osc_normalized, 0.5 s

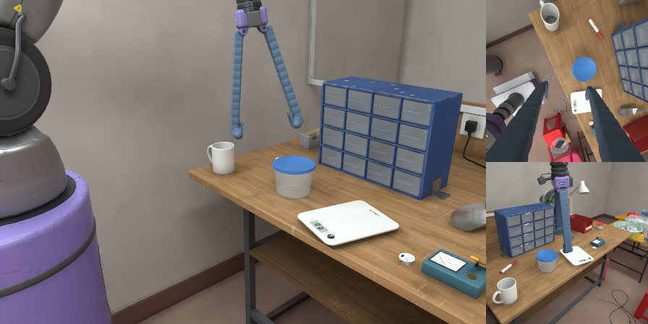R 690 142 241, 4 -16 -99, 86 -49 12, 138. Camera -43 -673 569, 58 73 -37, 78 -63 -2

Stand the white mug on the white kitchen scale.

[0.112, 0.699, -0.157, 0.306, -0.071, 0.057, -0.33]
